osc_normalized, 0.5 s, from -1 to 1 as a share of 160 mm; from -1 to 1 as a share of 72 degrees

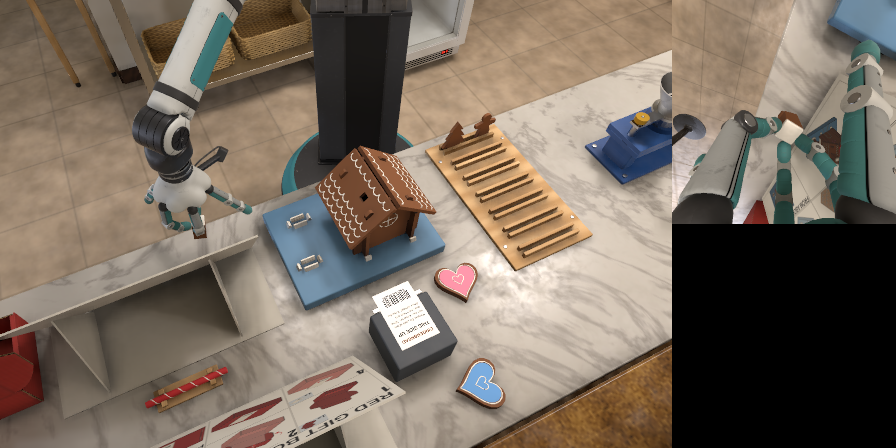R 697 -360 91, 1 -5 -100, 99 -12 2, 22, tips 0 -18 146, 104 -34 137, 12 18 146, -10 14 145, -101 -33 138. Base. Camera 1266 -59 927, -55 -1 -83, 0 100 -2

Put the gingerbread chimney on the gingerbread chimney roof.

[-0.001, -0.001, 0.039, 0.000, 0.000, 0.000, 0.91, 0.000, 0.000, 0.000, 0.000, 0.000, 0.000, 0.000, -0.006, 0.000, 0.000, 0.000, 0.000, 0.032, 0.012, 0.019, 0.000, 0.000, 0.000]
